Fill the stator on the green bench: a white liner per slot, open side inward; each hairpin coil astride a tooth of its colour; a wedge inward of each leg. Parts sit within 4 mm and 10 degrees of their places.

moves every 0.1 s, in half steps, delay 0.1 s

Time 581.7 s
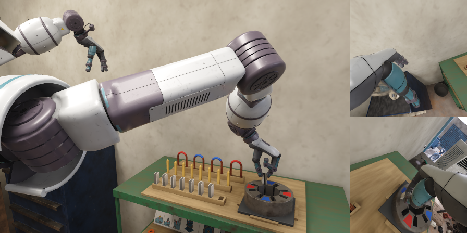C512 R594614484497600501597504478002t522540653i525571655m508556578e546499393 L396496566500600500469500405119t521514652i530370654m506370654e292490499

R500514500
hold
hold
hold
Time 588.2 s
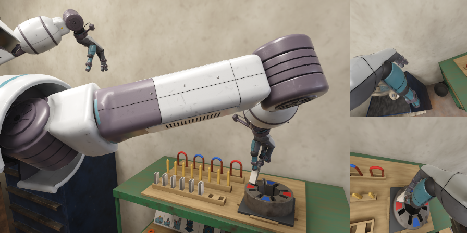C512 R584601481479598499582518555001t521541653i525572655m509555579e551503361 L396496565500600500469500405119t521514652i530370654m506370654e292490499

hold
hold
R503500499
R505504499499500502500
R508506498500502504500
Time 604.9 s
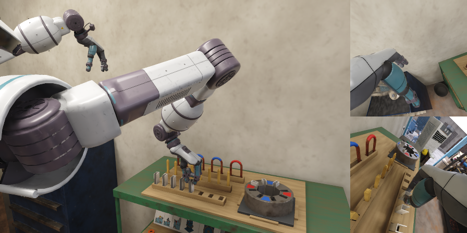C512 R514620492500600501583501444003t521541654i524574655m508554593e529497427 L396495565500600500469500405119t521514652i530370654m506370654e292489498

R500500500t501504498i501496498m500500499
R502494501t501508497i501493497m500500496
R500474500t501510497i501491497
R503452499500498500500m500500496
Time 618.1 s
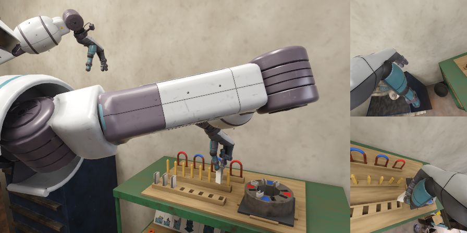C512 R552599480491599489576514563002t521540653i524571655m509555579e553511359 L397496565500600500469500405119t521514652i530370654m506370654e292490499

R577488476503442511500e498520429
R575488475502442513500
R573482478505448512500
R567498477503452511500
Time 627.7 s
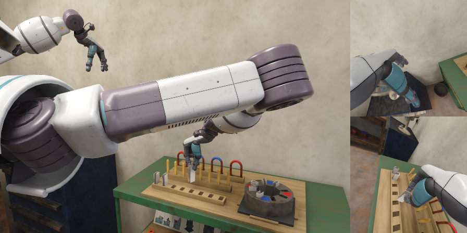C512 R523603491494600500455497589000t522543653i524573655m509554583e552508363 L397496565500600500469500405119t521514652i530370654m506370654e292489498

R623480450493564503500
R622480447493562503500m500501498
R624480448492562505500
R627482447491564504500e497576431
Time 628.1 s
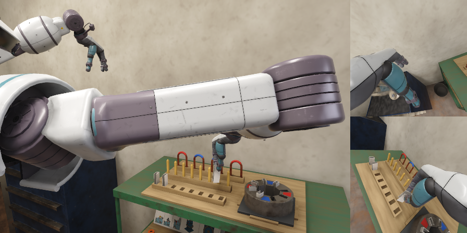C512 R549598480488599500501500600000t522543653i524573655m509554580e552517343 L396496565500600500469500405119t521514652i530370654m506370654e292489498

R628486448489564503500m500501499
R627490447489564503500
R628492448487564502500
R628496446486564503500
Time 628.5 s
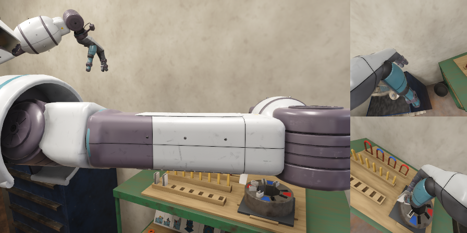C512 R576596469483598500546508588001t522543653i524573655m509555579e551532333 L397496565500600500469500405119t521514652i530370654m506370654e292489498

R624498448486562503500
R608506455487554502500
R587516463488542500500
R550524479492524498500
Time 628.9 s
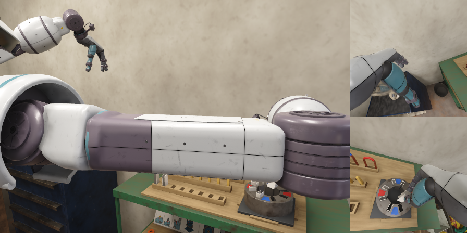C512 R600597459478598500578517561001t522543653i524573655m509555579e551527335 L396496565500600500469500405119t521514652i530370654m506370654e292489498

R518526492
R503518499
hold
hold
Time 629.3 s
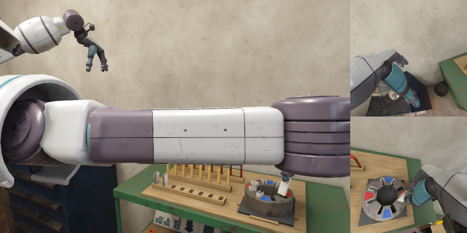C512 R604602457479598499582518555001t522543653i524573655m509555579e551525337 L396496565500600500469500405119t521514652i530370654m506370654e292489498

hold
hold
hold
R504504498
R507506497
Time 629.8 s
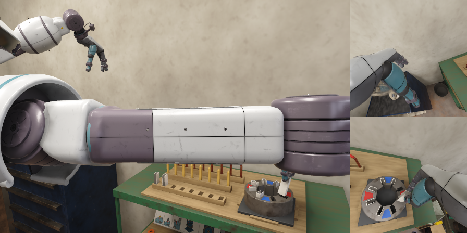C512 R604602457479598499582518555001t522543653i524573655m509555579e551525337 L396496565500600500469500405119t521514652i530370654m506370654e292489498

R508508498498500499500
R510508499
R510506499
R507504500501500498500
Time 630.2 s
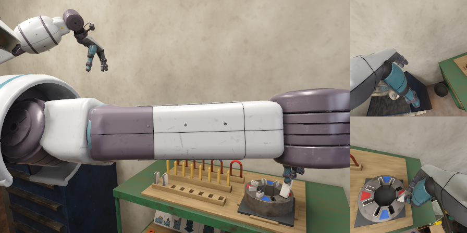C512 R606604456480598498582518555001t522543653i524574655m509555579e552522338 L396496565500600500469500405119t521514652i530370654m506370654e292489498

R498504499501500494500
R489504498502500489500
R487504499503500488500
R487502499502500489500
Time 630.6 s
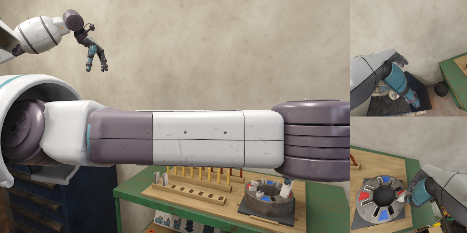C512 R605604456486599500583512555001t522543653i524574655m509555579e551529335 L396496565500600500469500405119t521514652i530370654m506370654e292489498

R491502499501500494500
hold
hold
hold
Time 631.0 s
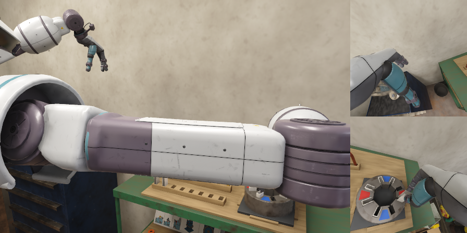C512 R604605456489599500583509555001t522543653i524574655m509555579e551533333 L396496565500600500469500405119t521514652i530370654m506370654e292489498

R489510498503500488500
R479518497504500477500
R481530496502502480500
R491534499502500489500
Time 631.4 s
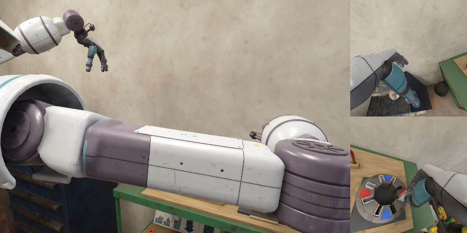C512 R602608455500600502584499554001t522543653i524574655m509555579e549543329 L396496565500600500469500405119t521514652i530370654m506370654e292489499

R496540502
R497542501501500498500
R499528502
R500514500
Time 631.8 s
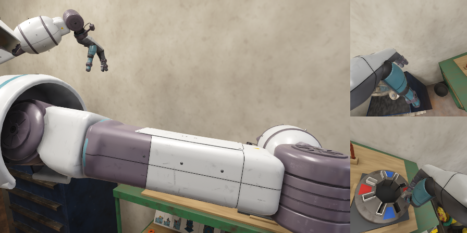C512 R601616456502600503584497555001t522543653i524574655m509555579e549543329 L397496566500600500469500405119t521514652i530370654m506370654e292489498

R500502500
hold
hold
hold
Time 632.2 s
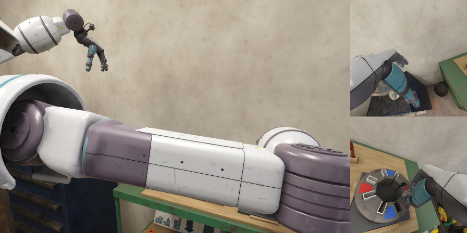C512 R601616456502600503584497555001t521543653i524574655m509555579e549543329 L396496565500600500469500405119t521514652i530370654m506370654e292489498

R502502501t500506498i501493498
Rt500502500i500498500
Rt500499500i500501500
hold
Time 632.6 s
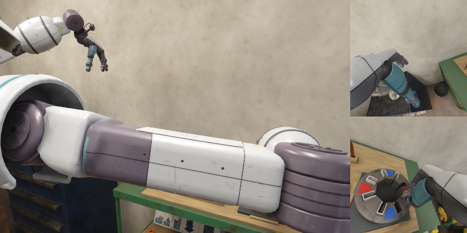C512 R601617456502600503584497555002t521542653i524575655m509555579e549542329 L396496565500600500469500405119t521514652i530370654m506370654e292489498

Rt500499500i500501500
R500502500i500501500
Rt500497500i499503500
R500500500t500493500i499507500m500499503
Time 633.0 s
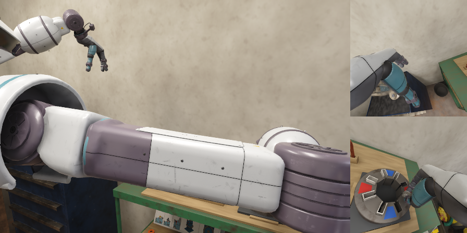C512 R601617456502600503584497555005t521541653i524576655m509555579e549542329 L396496565500600500469500405119t521514652i530370654m506370654e292489498

R500498500t500492500i499507500m500500505
R498494499m500497507
R495474501500502500500m500499508
R488456505500504500500i500501500m500500506
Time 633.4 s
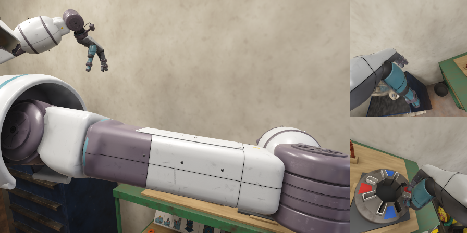C512 R601615456502600503584497554014t521533653i523583655m509553586e549544329 L397496565500600500469500405119t521514652i530370654m506370654e292489498

R465460516500510500500m499501505
R440478527499516502500
R429486533500520500500m500500503e519372553
R427490533500522500500m500501503e516354570
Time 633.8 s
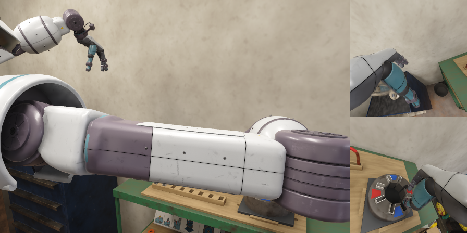C512 R590608461502600503589496545015t521533653i523584655m508554591e551529334 L397495565500600500469500405119t521514652i530370654m506370654e292489498

R425498532499522502500
R424502534499520502500
R413502541501524503500
R392504548501530503500
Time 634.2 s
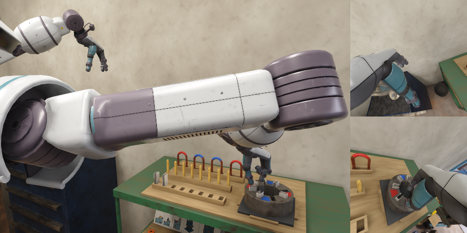C512 R570608469502600503597497526016t521533653i523584655m508555593e552506354 L397495565500600500469500405119t521514652i530370654m506370654e292490499

R379502554499534502500
R373502557498536503500
R373502557498536503500
R376502556499536502500
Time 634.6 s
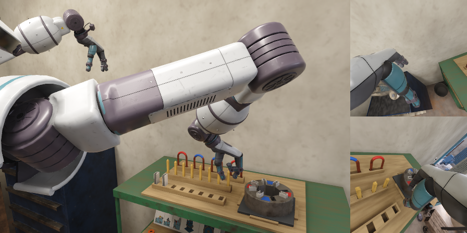C512 R546609480502600502600498503016t521533653i523584655m508555593e546494385 L396496566500600500469500405119t521514652i530370654m506370654e292490499

R378500556499536502500
R378500553499536502500
R377502555499536502500e444502625
R376502556500534504500e454532608
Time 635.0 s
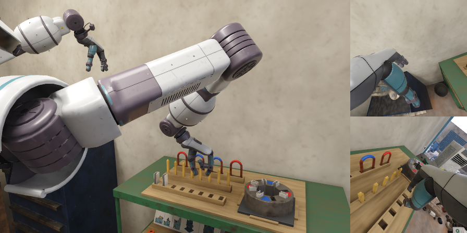C512 R519610491502600502597499476016t521533653i523584655m508555593e534491415 L397496565500600500469500405119t521514652i530370654m506370654e292489499

R377500557500536504500e448530604
R379504554498536503500e434522607
R389500553499532502500e441532591
R402502547499528502500e472576563
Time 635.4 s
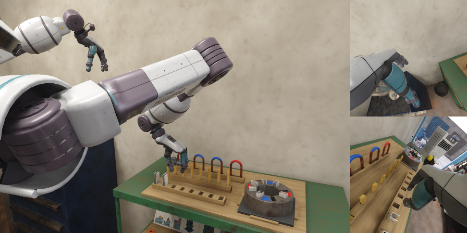C512 R492610503501600501588500452016t521533653i523584655m508555593e522497437 L396495565500600500469500405119t521514652i530370654m506370654e292489498

R432512532501520503500e497596536
R472520516501510503500e505572515
R497520505e509540501
R503508502502502501500
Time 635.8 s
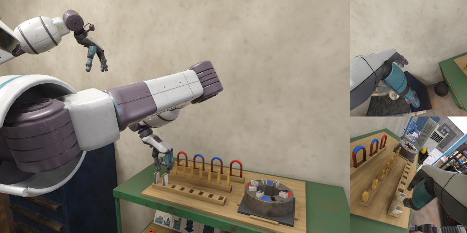C512 R483614507500600501583500444016t521533653i523584655m508555593e521513442 L397496566500600500469500405119t521514652i530370654m506370654e292490499

hold
hold
R500500500
hold
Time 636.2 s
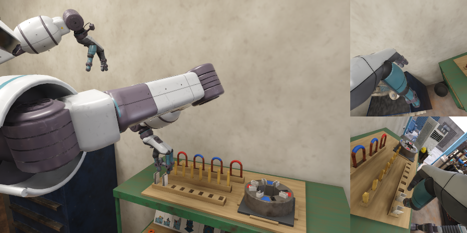C512 R483614507500600501582500443016t521533653i523584655m508555593e521513442 L396496565500600500469500405119t521514652i530370654m506370654e292490499

hold
hold
R503516502t500501500i500498500
R506532506t500505500i500495500e500528504
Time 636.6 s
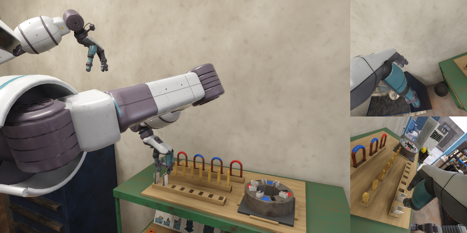C512 R483615507500600501582501443016t521533653i523584655m508555593e521514442 L397496565500600500469500405119t521514652i530370654m506370654e292489499

R506534506e502534504
R502524504i501494500e502524501
R502514501t501504500i501494500
R500502500i501495500
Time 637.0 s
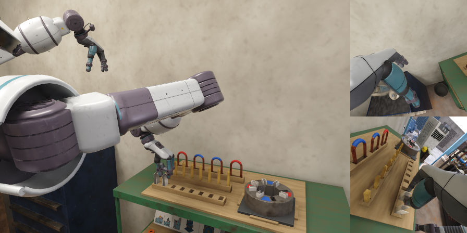C512 R484621508500600501582500443007t521538653i524577655m508555593e522519443 L397496566500600500469500405119t521514652i530370654m506370654e292489498

Rt500504500i500495500
Rt500504500i501495500
Rt500501500i500497500
R502494501t500502499i500496498m500500499
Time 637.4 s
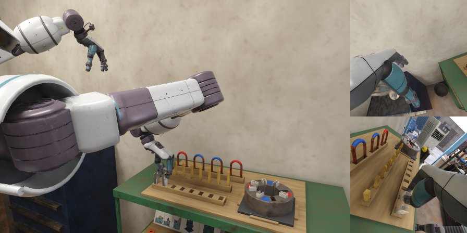C512 R484621508500600501582501443003t521540653i524573656m508555593e522519443 L396496565500600500469500405119t521514652i530370654m506370654e292489498

R502474501t501506498i501493497m500500496
R503454499500496500500t501509497i501491497e499456495
R518440490498480499500i501492498m500500496e508432479
R538438479497462498500t501509498m500500496
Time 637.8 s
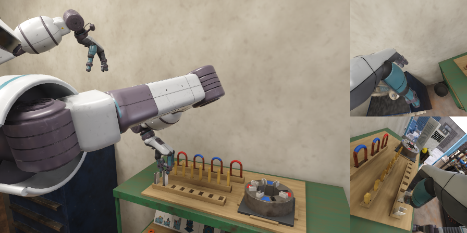C512 R486612507501600501586500449001t522541653i524572655m508555589e522510440 L397496566500600500469500405119t521514652i530370654m506370654e292489499

R559456468497444498500m500500496
R574476462497430498500m500500496
R578488458497424498500
R578490458497424498500m500500496e566486377
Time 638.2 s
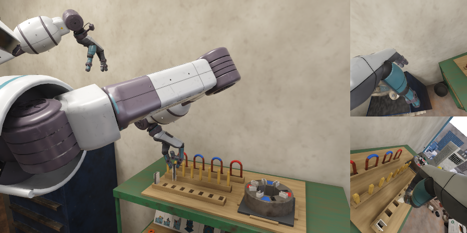C512 R500606500502600499600498495001t522542653i524572655m508555584e534501422 L396496565500600500469500405119t521514652i530370654m506370654e292490499

R576488459495424497500e568502362
R577488457495424497500t501508498m500500496e562508349
R577490457496424500500e558518332
R577488460496424500500m500501497e549530324
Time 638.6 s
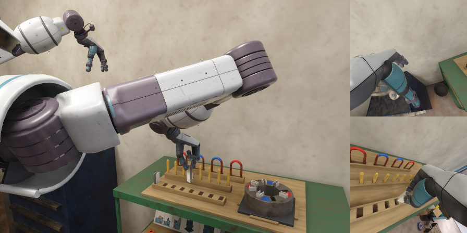C512 R519602490506600496582497557001t522542653i524572655m509555580e547502390 L396495565500600500469500405119t521514652i530370654m506370654e292489498

R576496459493428500500e537548336
R573490464495432501500e524554347
R565494464495436501500
R562488470495440501500
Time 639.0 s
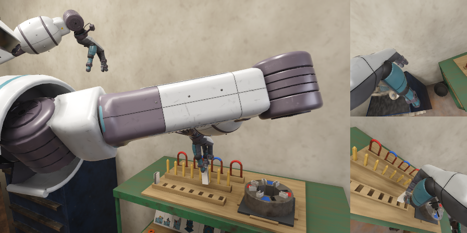C512 R532601482508600495549501587002t522542653i524572655m509556578e553513358 L397496565500600500469500405119t521514652i530370654m506370654e292490499

R561488471495444501500
R558494469493446503500
R555494470493448503500
R555492474493448503500
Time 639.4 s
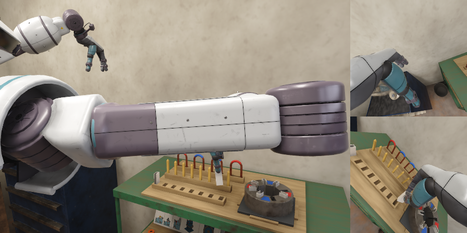C512 R544599476509599494510505599002t522542653i524572655m509556578e552523342 L396496565500600500469500405119t521514652i530370654m506370654e292490499

R555494474492448502500
R553492473492448502500
R554492472490446501500
R559492468490442501500
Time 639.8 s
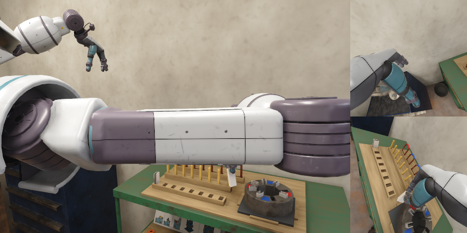C512 R556597470511599493471510595002t522542653i524572655m509556578e552525339 L396496565500600500469500405119t521514652i530370654m506370654e292490499

R562492467489440503500
R567494465486436503500
R572494466486432503500
R573496464485428502500
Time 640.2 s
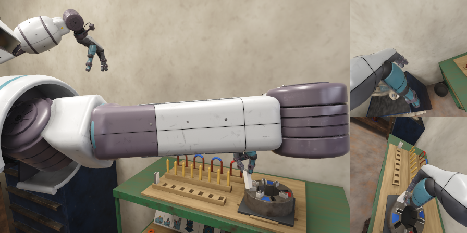C512 R571596463513599492431515571002t522542653i524572655m509556578e553518347 L396496565500600500469500405119t521514652i530370654m506370654e292490499

R574498462484424504500
R569506466484430504500
R559516472485444502500e499484588
R537526480488462500500
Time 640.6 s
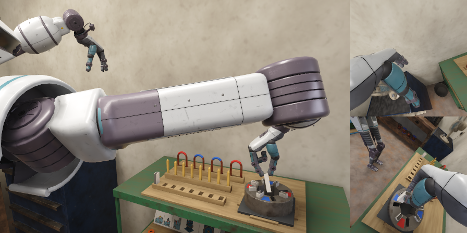C512 R586598455515598491404517524002t522542653i524572655m509556578e553512364 L396496566500600500469500405119t521514652i530370654m506370654e292490499

R515530490
R503522495494496499500
R499508497
R498502499
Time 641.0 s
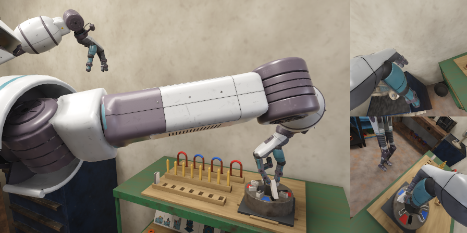C512 R587601454515598489404517520002t522542653i524572655m509556578e553512369 L397496565500600500469500405119t521514652i530370654m506370654e292490499

hold
hold
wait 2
R499502502
R497504505
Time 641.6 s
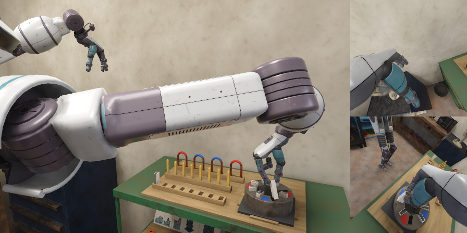C512 R587602454516598489404518520002t522542653i524572655m509556578e553512369 L397496565500600500469500405119t521514652i530370654m506370654e292490499

R495506509497502501500
R495508509
R495508509
R493506508
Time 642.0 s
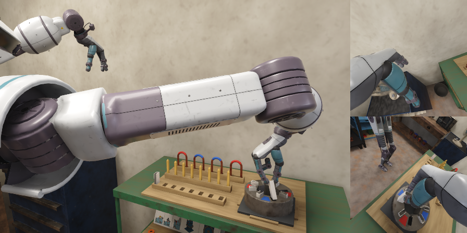C512 R586603456515598487404518521002t522542653i524572655m509556578e552512371 L396496565500600500469500405119t521514652i530370654m506370654e292490499

R495504504501500503500
R501504498504500505500
R509504493507500509500
R512504491507500511500
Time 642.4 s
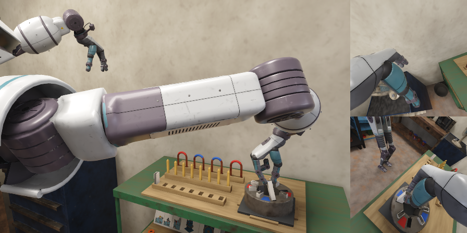C512 R586604456513599489403515521002t522542653i524572655m509556578e553513371 L396496565500600500469500405119t521514652i530370654m506370654e292490499

R511504493508500510500
R505502496
R501498498
R500498500
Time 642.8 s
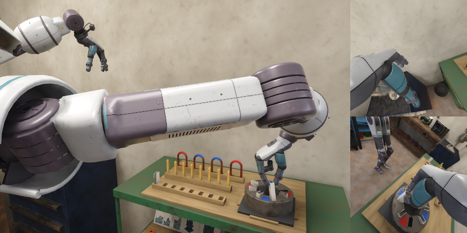C512 R587605455508599493403509521002t522542653i524572655m509556578e553515370 L397496565500600500469500405119t521514652i530370654m506370654e292490499

hold
R501504498501500503500
R510510492507500511500
R517520487512500519500
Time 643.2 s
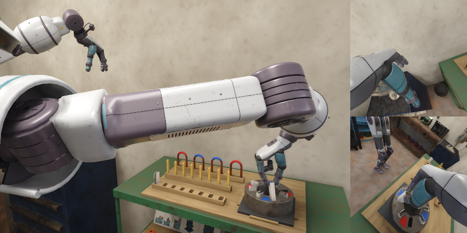C512 R587605455506600494403507521002t522542653i524572655m509556578e553516371 L396496565500600500469500405119t521514652i530370654m506370654e292490499

R514532488510500515500
R508540495507500509500
R500540500
R499538502
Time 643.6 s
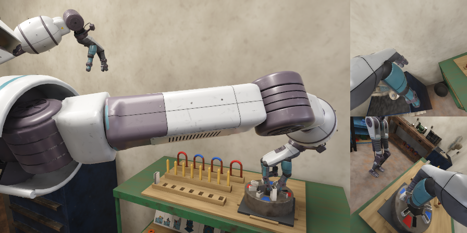C512 R590612453496600501402496521002t522542653i524572655m509556578e553521373 L397496565500600500469500405119t521514652i530370654m506370654e292490499

R499524502
R500512500
hold
hold
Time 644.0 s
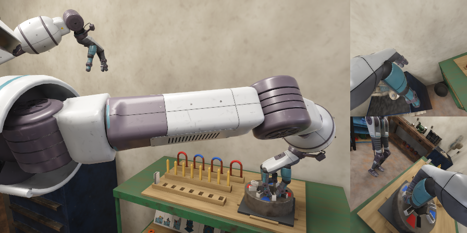C512 R590616453496600501402496521002t522542653i524572655m509556578e553522374 L396496565500600500469500405119t521514652i530370654m506370654e292490499

hold
hold
R500502500t501505499i501494498
R500504500t500502500i500498500
Rt500499500i500501500
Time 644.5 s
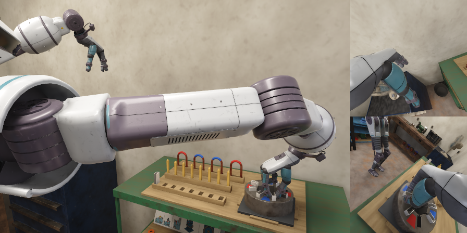C512 R590617453496600501402496521002t522541653i524572655m509556578e553522375 L396496565500600500469500405119t521514652i530370654m506370654e292490499

hold
Rt500499500i500501500
Rt500499500i500501500
Rt500496500i499503500
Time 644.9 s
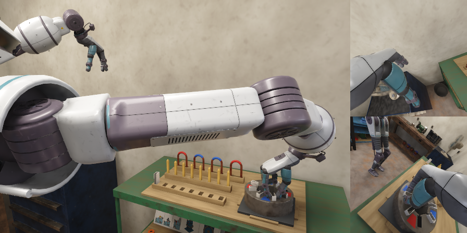C512 R590617453496600501402496521004t521540653i524574655m509556578e553522375 L396496565500600500469500405119t521514652i530370654m506370654e292490499

Rt500492500i499508499m500500502
R500498500t500489500i499509500m500498509
R500494500t500489500i499507500m500499506
R497476501t500496500m500499509
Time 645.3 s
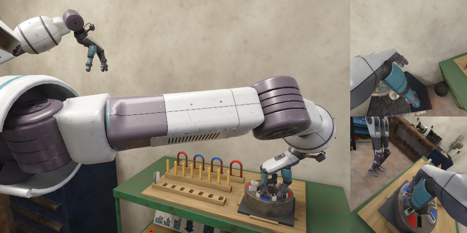C512 R590617453496600501402496521016t521531653i523582655m509555584e553522374 L396496565500600500469500405119t521514652i530370654m506370654e292490499

R490460506t500502500m500500506
R458458524500504500500t500504500m500500506
R422470542500508500500
R400486555500510500500m500500502
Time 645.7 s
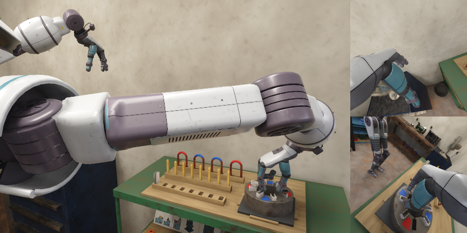C512 R583609457496600501403496523017t521531653i523584655m509554591e553518369 L397496565500600500469500405119t521514652i530370654m506370654e292490499

R393498559500510500500
R390502560500510500500m500500501
R389502562500510500500
R389502562502510501500
